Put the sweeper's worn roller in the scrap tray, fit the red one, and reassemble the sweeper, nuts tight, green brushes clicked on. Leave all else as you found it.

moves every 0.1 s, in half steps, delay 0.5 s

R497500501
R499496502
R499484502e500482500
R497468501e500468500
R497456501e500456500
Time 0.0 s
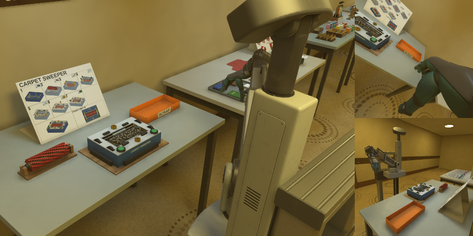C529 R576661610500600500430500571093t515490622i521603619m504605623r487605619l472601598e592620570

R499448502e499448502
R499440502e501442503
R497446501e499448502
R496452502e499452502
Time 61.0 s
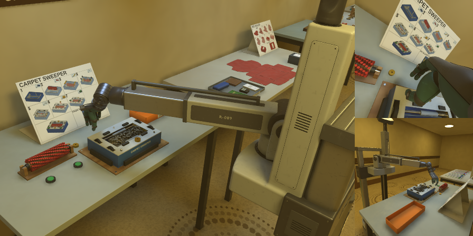C529 R422699583499600500456500590036t515522622i524573623m506573623r492531579l482532570e463647551

R575504493500574497500
R575506493500574497500
R575506496498572496500
R575504496497572497500
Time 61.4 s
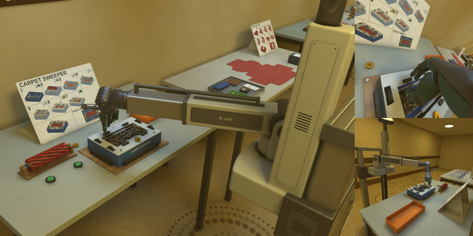C529 R439699581499600500509500600036t515522622i524573623m506573623r491531578l482532571e465648546

R572504494498572499500
R562504496498562499500
R547504498498544499500
R525504498497524497500
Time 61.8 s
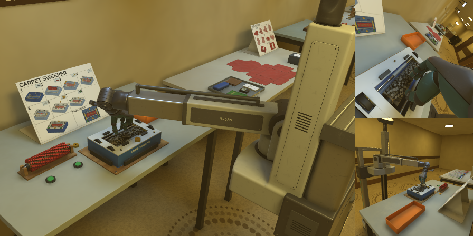C529 R455700579499600501559500581036t515522622i524573623m506573623r491531578l482532571e467648548

hold
R500502503498502499500
R500500503
R500504503
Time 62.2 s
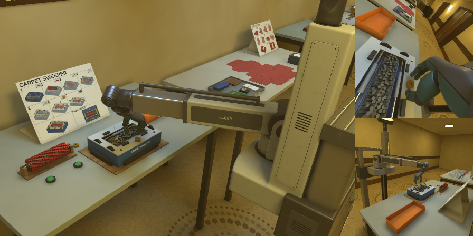C529 R469700578499600501589501545036t515522622i524573623m506573623r491531578l482532571e471648554

R500520503
R502536504
R502534504
R500522503
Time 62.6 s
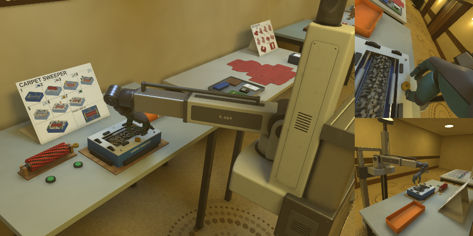C529 R471701577500600500592500538036t515522622i524573623m506573623r491531578l482532571e471649555

R500512503
hold
hold
Rt500503500i500497500m500497500
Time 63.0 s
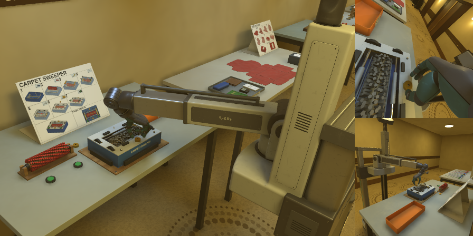C529 R471706578500600500592500538036t515522622i524573623m506573623r491531578l482532571e471654555

Rt500506500i500494500m500493500
Rt500510500i500491500m500490500
Rt500504500i500495500m500495500
R502500501t500498500i500495500m500496500
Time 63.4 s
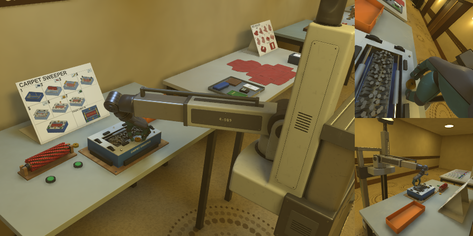C529 R471708578500600500592500538036t515522622i524573623m506573623r491531578l482532571e471655556

R502500501501500498500t501506498m500497498l501500500
Rt502518494i499493498m499492496r500499496l501500497
R500500503500500500500t503528490i498489497m499488495l502499496
R500500503500476500500t503528489i498487496m499487495r500499496
R502500501500432500500m500487495r500499496l502500496
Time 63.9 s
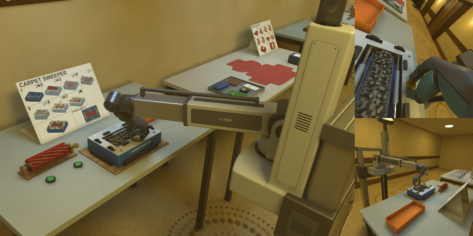C529 R471708578500600500592500538024t515526622i524565623m506565623r491531578l482532571e471655555

R503500503500400500500i498487496m500486494r500499496l502499496
R503500503500388500500t500526489r500499496l501499496
R500500503500386500500t500527489r500499496l501499496
R500500503500388500500
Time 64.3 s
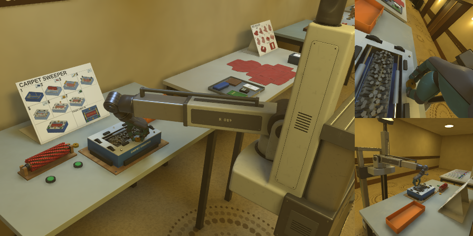C529 R471708578500600500592500540020t515528621i523563623m506564622r492530575l482531567e471655554

R503500503502388501500r500499496l501500498
R503500503500386503500
R502500501499388502500t500527489m500488495r500499496l500501498
R502500501499390502500
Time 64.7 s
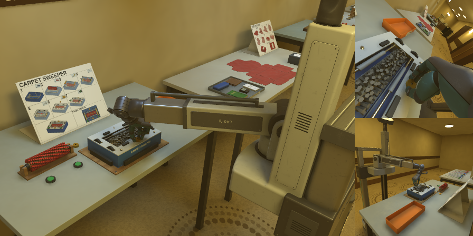C529 R471708578501600500532500595019t517529622i524563623m506563622r492529571l484530562e489654544

R502500501500394503500
R503500503500398503500t499525489r500500497l500501499
R503500503500400503500
R502500504499398502500
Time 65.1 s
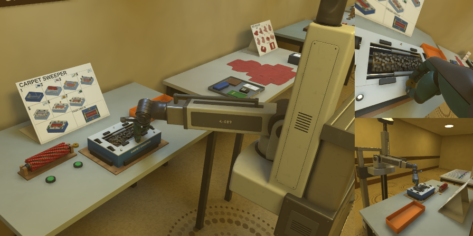C529 R471708578501600499461501592019t517529622i524564623m506563622r492528568l484530559e510654547

R500500503497396500500
R500500503497390500500t501524490i498485496m499485494r500501498
R500502503499386502500
R502502504497388500500
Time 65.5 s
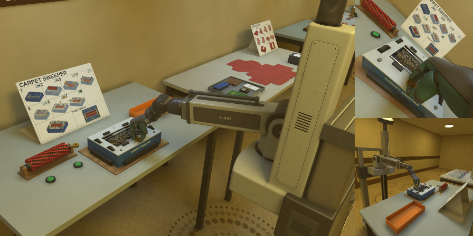C529 R471708577501600500408501539019t516530621i524564623m507564623r492528565l483531557e520654560

R502500504498386499500t501519493i498490497m499489495
R500500503498388499500t500506498i499497499m500496498r499500500
R500500503497396497500t500499500i500501500m501500500r500500501
R500500503497432497500m501501500
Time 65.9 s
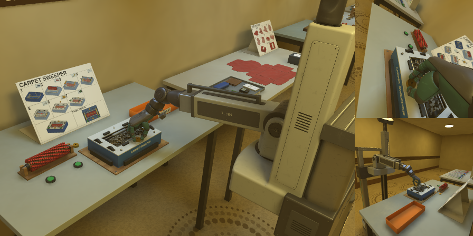C529 R471708577501600501407501462019t514530621i524564623m507564623r492528564l483531556e514654579

Ri500501500m500501500
Rt500499500i500501500m500501500r500500499
Rt500497500i500503500m500503500r499500500
Rt500494500i500505500m500506500r500500503l500500502
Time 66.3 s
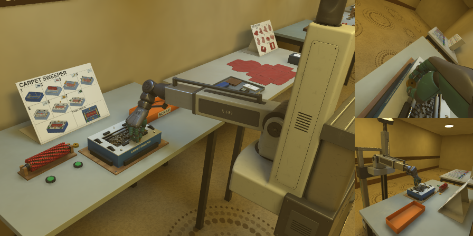C529 R471708578499600501465501406020t514529621i525564623m506565623r492528564l483531556e495655590

Rt501496500i499504500r500500503l500500508
Ri499503500r500502509l499500510
R500500503500498500500t501500500m499500500l500500505
R500498503500500500500r499501504l500500505
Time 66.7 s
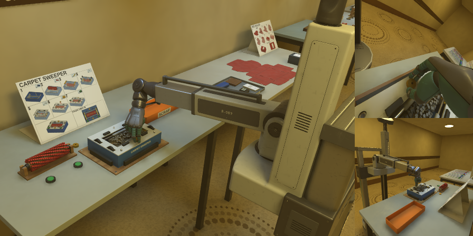C529 R471708578500600500484500401024t514527622i525566623m507567623r492528565l483531556e492655591

R500496503500532500500m500499500r499501504l500501506
R502496501500578500500
R502496501500606500500r500501502l500501502
R500498500502612501500l500501502
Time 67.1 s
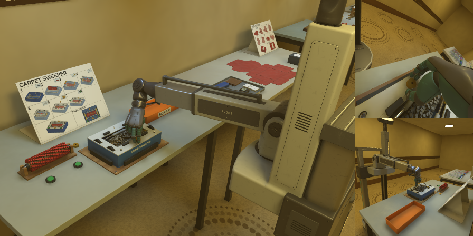C529 R471708578500600500484500401033t515523622i524571623m507572623r492529572l482531564e492655591

R500500500502614501500
R502500501500614503500
R502500501500614503500
R500500500502612501500
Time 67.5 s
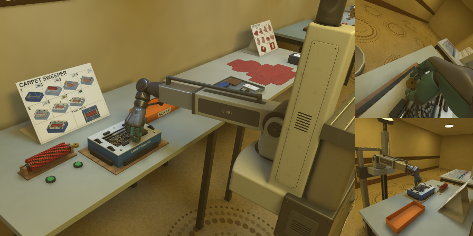C529 R471707578501600500450501413033t515523622i524571623m506572623r491531578l482532569e503654587

R500498500502608501500
R499498502503604503500
R497498500504600501500
R497498500503602500500
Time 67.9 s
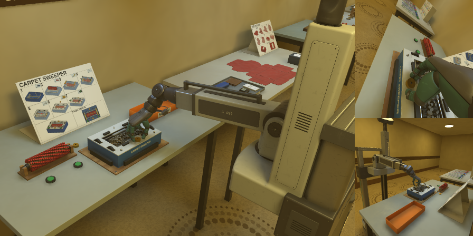C529 R471707578501600499402501479033t515523622i524571623m507572623r492531578l482532570e518654571

R499498502503608500500
R497500503503612500500
R497500503503612500500
R499500504501612498500
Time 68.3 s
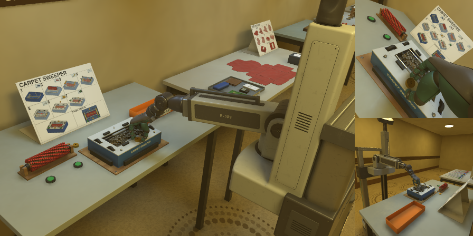C529 R472707578501600499416501554033t515523622i524571623m507572623r492531578l482532570e518653553

R500500503501614498500
R499502502501614498500
R499502502500612497500t500502500i500498500m500497500
R500504503498614499500t500506500i500495500m500495500
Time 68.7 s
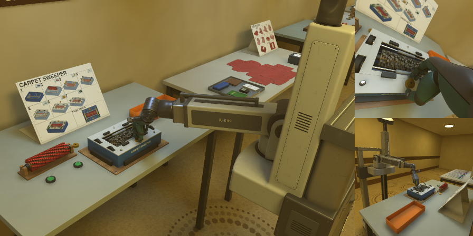C529 R471707578500600499480501598033t515523622i524571623m507572623r492531578l482532570e502654543

R499502504498598499500t500509500i500492500m500495500
R499500502500552497500t500501500i500496500m500495500
R500500503498516496500t500497500i500495500m500495500
Rt501506498i499498499m500497499l501500500
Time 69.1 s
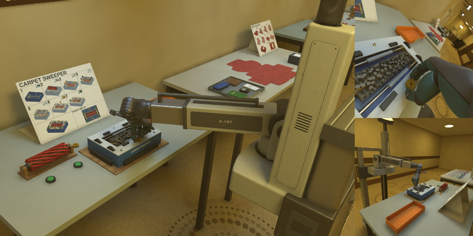C529 R471707578499600500559500581033t515523622i524571623m507571623r492531578l482532570e480654547

Rt502516495i499494498m499495497r500499496l501499497
R499500502500500500500t502523493i498491498m499491496l502499496
R502500501500498500500t502520493i499491497r500499496
R502500501499464502500t502520493i499490497m500490496r500499496l502500496
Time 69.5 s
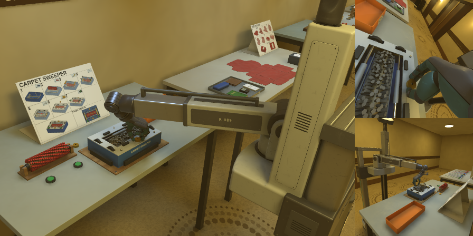C529 R471708578500600501592500539024t515527622i524565623m507566623r492531578l482532570e471655555

R502500501499420502500r500499496l501499496
R502500501500394500500r500499496l501499496
R502500501500388500500r500499496l501499496
R500500503502386501500r500499496l501500497
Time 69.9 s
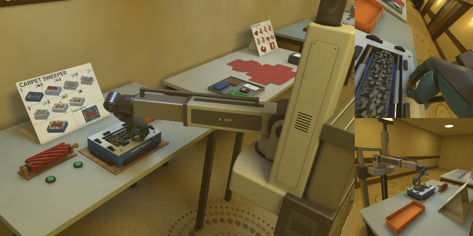C529 R471708578501600500592499539020t515529621i523563623m506564622r492531575l483531567e470655555

R500500503502386501500r500499496l501500497
R502500501502386501500r500499496
R503500503499388502500
R502500501499388502500t500520493r500500497l500501499
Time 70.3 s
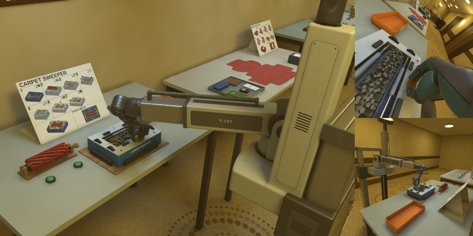C529 R471708578501600499555500583019t516529621i524563622m506564622r492529571l483530562e485654545

R502500501500392503500
R503498503500396503500
R502498504500400503500t501518493i498489497r500501497
R502500504499400502500
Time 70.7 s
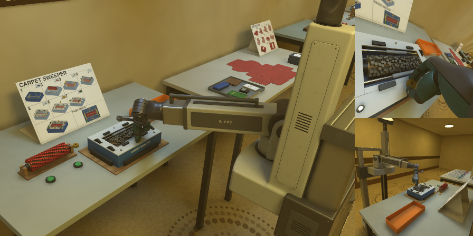C529 R471708577501600500474501597019t516529621i524563622m506564622r492528567l484530558e507654545

R502500504499396502500
R500500503499394502500
R500500503497390500500
R500498503497388500500
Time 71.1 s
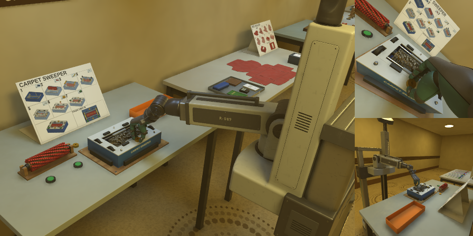C529 R471708577501600500414501550019t515530621i524564623m506565622r492528565l483531557e519654557

R500498503497388500500
R500500503496386499500t500511497i498493499m500494498
R500500503497386497500t500502500i500499500m500499500r500500499l500500501
R500498503498404499500t501500500i500501500m500501500r500500501l501500500
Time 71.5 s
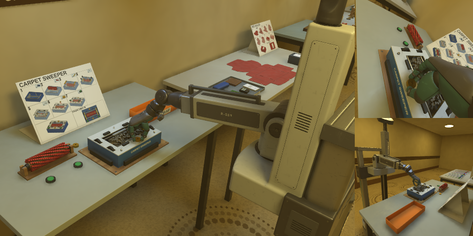C529 R471708577501600501406501466019t515530621i524564623m506565622r493529564l483531557e516654575

R500498503498446499500t500500499r499500500l501500500
R500496503497500497500t500500499i500501500m500501500r500500499l501500500
R500496503498556499500t499499500i500501500m500501500r500500499l499500500
R500496503500596500500t499497500i500504500m500504500l499500500
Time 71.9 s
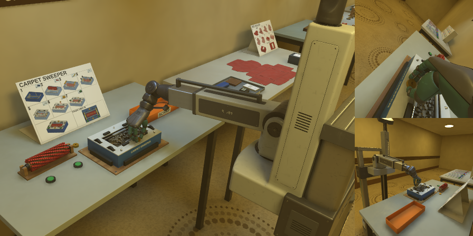C529 R471708577500600501452501412020t515529621i524564623m506565622r493529564l483531557e498654589

R502498501500612500500t500497500l500500501
R502500501499612502500r500500501
R500500503500612503500i500502500r499501507l501500505
R500498503502612501500m500501500r499501506l500501509
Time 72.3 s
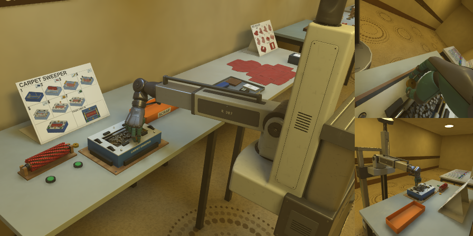C529 R471707578500600500474500403024t515527621i524566623m506567623r493529565l483531556e497654590

R500498500502614501500t500499501l500500506
R500500500502612501500i499501500r500501503l500500506
R500500500502604501500r500501503l500500505
R499498502503600503500r500501503
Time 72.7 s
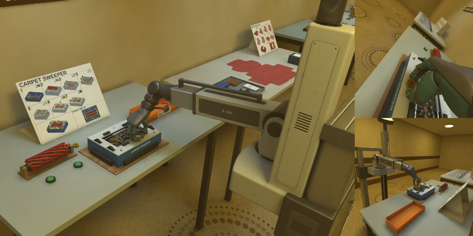C529 R471707578501600499413501451030t515525621i524569623m506570623r493529565l483531557e515654578

R499498502503602500500r499501503
R497500503503606500500r499501503l500501502
R497500503503610500500l500501502
R497498503503612500500r500500501l500501502
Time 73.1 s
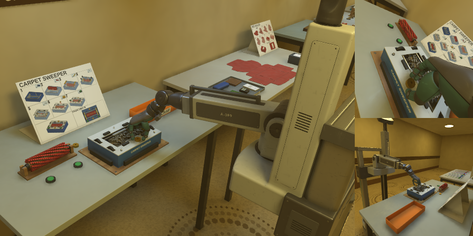C529 R472707578501600499405502531032t515524622i524571623m506571623r492530573l483531565e520653559

R497498503503614500500l500501502
R497500503501614498500
R499502502500612497500
R500502503500612497500t500502500i500499500m500499500
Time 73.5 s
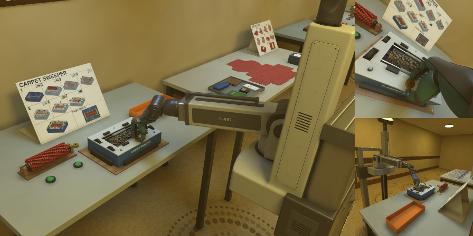C529 R472707578500600499462501592033t515524622i523571623m506571623r491532578l482531569e509653546

R500502503500614497500t500506500i500496500m500496500
R499504504500608497500i500495500m500495500
R497502503500570497500t500502500i500495500m500495500
R500500503498528499500t501500499i500495500m500495500
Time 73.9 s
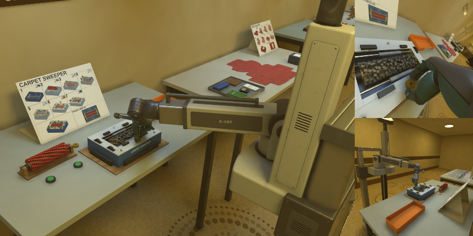C529 R471707578499600500533501594033t515524622i523571623m506571623r491532578l482532570e487654544

Rt501502499i500498500m501500500
Rt501510497i500497499m500498499r500499498l501500499
R499500502498494499500t502519494i499494498m499494497r500499496l501499497
R500500503500458500500t502523492i499491497m499490496l502499496
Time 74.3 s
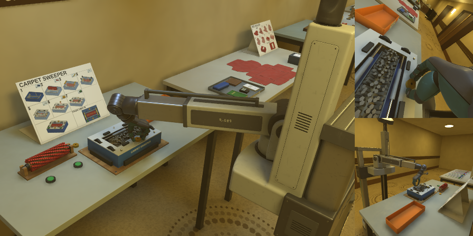C529 R471708578500600501590500544025t514527622i523567623m506567623r491532578l482532570e471655554

R500500503500416500500t502521493r500499496l502499496
R502498501500394500500r500499496l502500496
R502498501500388500500r500499496l501499496
R502498504502386501500i498491498r500499496l501499496
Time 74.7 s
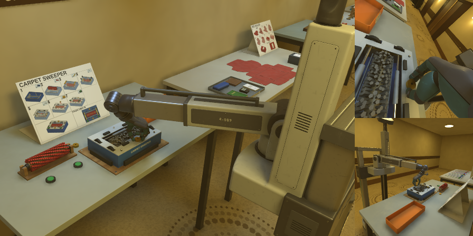C529 R471708578500600500592500539022t515528622i524564623m507565623r491531578l482532569e471655555

R500498503502386501500t501520493r500499496l501499496
R502498501502388501500r500499496
R503500503499388502500r500499496
R503500503499390502500r500499496l500501499
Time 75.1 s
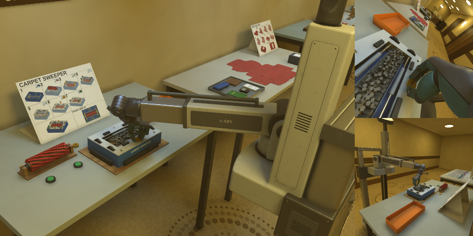C529 R471708577500600499553500585020t515529621i524564622m506565622r491530573l483531564e486654544

R502498501500392503500
R500498503500396503500t500519493i499489497r500500496l500501499
R502498504499400502500
R502500504499400502500
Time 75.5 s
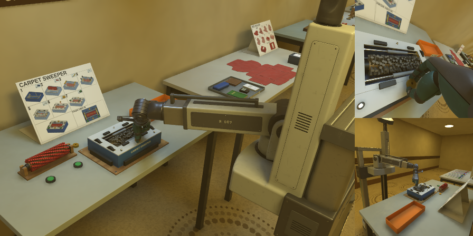C529 R471708577501600499463501593020t515530622i523565623m506565622r492529569l484530559e508654545

R500500503497396503500
R500498503497392503500
R499498504497388500500
R499498504497388500500
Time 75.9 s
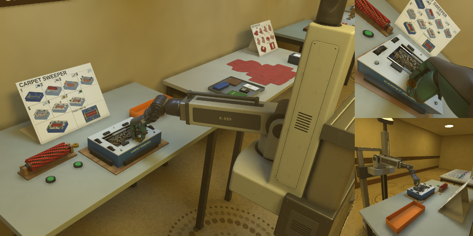C529 R471708577502600500413501549020t515530621i524565623m506565622r492528566l483531557e519654557

R500498503497386500500
R499498502497386500500t501510497i499495499m500494498
R499498502497388497500t500501500i500499500m500499500r500500499
R499498502497408497500t501500500i500501500m500501500r500500501
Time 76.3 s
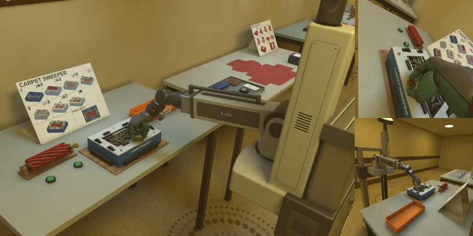C529 R471708577501600501407501465020t514530621i524564623m506565622r492528565l483531557e516654575

R499498502497450497500t500500499i500501500m500501500r499500500
R500496503498508499500t499500500i500501500m500501500r500500499
R500496503500564500500i500501500m500502500r500500499
R500496503500598500500t499497500i500504500m500504500
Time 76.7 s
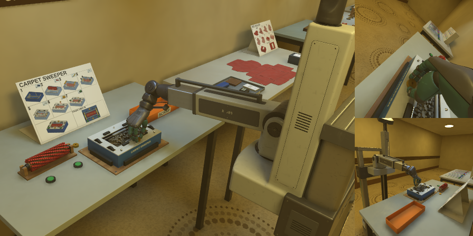C529 R471708577499600501454501411021t514529622i524564623m506565622r492528565l483531557e498654589

R502498501499610502500m500503500
R502498501499612502500r500500501l500500501
R502498501500612500500t501498500m500501500r500500503l500499505
R500500503502614501500i500501500r500500505l499500508
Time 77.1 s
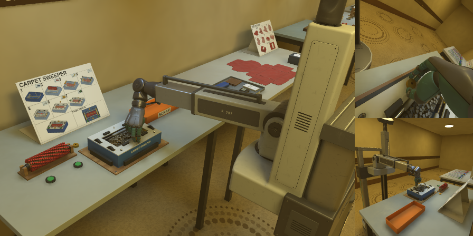C529 R471707578500600501472501404024t514527622i524566623m506567623r492528566l483531557e497654590

R499500502502612501500r499502508l499500506
R500500500502610501500t501500500i500501500m500501500r499502505l499502508
R500500500503604503500r500502505l500502506
R499498502503600503500r500501503l500501502
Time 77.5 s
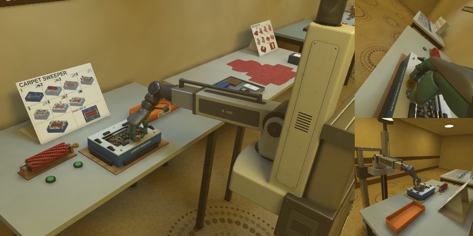C529 R471707578501600500411501454030t513524622i524570623m506570623r492528567l483531557e515653577

R497498500502602501500r500501502l500501502
R497500503501606498500l500501503
R497500503503610500500
R497498503503612500500
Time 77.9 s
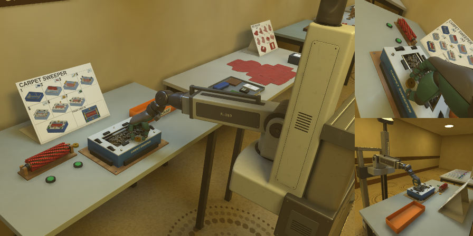C529 R472707578501600499409501542032t515524622i524571623m506571623r491530576l482531567e520653558

R497498503501614498500
R499500504501614498500
R500502503500612497500
R500502503500612497500t500502500m500499500
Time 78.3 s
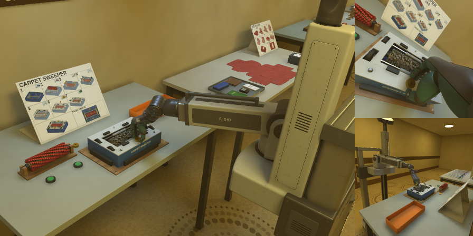C529 R472707577500600499454501589032t515524622i524571623m506572623r491531578l482532570e509653545

R497504503500614497500t500505500i499496500m500495500
R497504503500606497500i499493500
R500500503500568497500t500504500i500496500m500495500
Rt500499500i500496500m500495500
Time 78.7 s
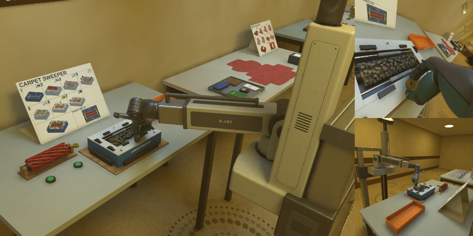C529 R471707578499600500535501594032t515524622i524571623m506572623r491531578l482532570e487654544

R502500501498504499500t501500500m500498500
Rt501509498i499497500m500498499r500499498l501500499
R499500502498492499500t502518494i499494498m500494497r500499496l501499496
R500500503498454499500t502522492i499491497m500491496l502499496
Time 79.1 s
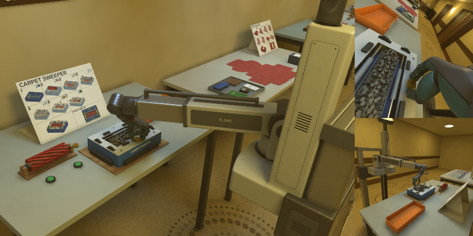C529 R471708578499600501590500543025t514527622i523566623m506567623r491531578l482532570e471655554

R500500503499414502500i499490497r500499496l502499496
R502498501500392500500t501520493i499489497m500490496r500499496l502500496
R502498501500388500500r500499496l501499496
R502498501502388501500r500499496l501499496
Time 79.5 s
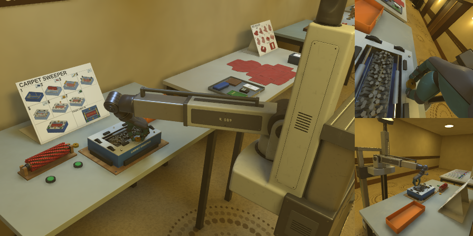C529 R471708578500600501592500539022t515527622i523565623m506565623r491531578l482532570e471655555

R502498501500386503500i498490498r500499496l500499496
R502498501500386500500
R502500501502388501500r500499496l500500498
R502500501500390503500r500500496l501501498
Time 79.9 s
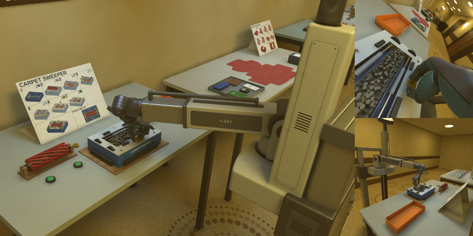C529 R471708577501600500551500586020t516529622i524564622m506565622r492530573l483531564e486654544

R502498501499394502500
R500498503499396502500i498489497r500500496
R502500504497400503500
R502500504497398503500
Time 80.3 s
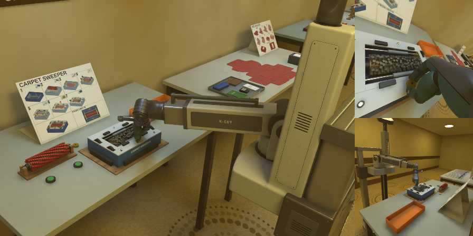C529 R471708577502600500470501595020t516529622i524564623m506565622r492529569l483530559e508654545

R500498503499396502500
R500498503499392502500
R500500503497388500500
R500498503497388500500
